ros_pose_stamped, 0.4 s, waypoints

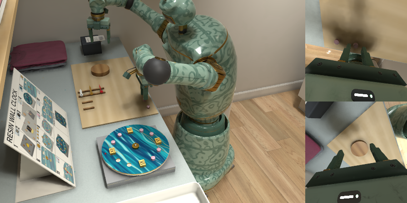R 502 -321 163, 1 0 -100, -92 40 -1, 80. L 375 70 44, -1 1 -100, 0 -100 -1, 32. Base. Camera 675 1110 820, -25 -76 -60, -95 31 1
right_pose: {position: {x: 0.5022, y: -0.3206, z: 0.1635}, orientation: {x: -0.548, y: 0.836, z: -0.003, w: 0.005}}
right_gripper: {position: 0.0800}
left_pose: {position: {x: 0.3747, y: 0.0698, z: 0.0435}, orientation: {x: -1.000, y: -0.002, z: 0.005, w: 0.004}}
left_gripper: {position: 0.0322}
base: {forward: 0.0000, left: 0.0000, turn_left: 0.000}

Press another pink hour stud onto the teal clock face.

right_pose: {position: {x: 0.5024, y: -0.3207, z: 0.1633}, orientation: {x: -0.548, y: 0.836, z: -0.003, w: 0.005}}
left_pose: {position: {x: 0.3743, y: 0.0699, z: 0.0294}, orientation: {x: -1.000, y: -0.002, z: 0.004, w: 0.004}}
base: {forward: 0.0000, left: -0.0001, turn_left: 0.000}
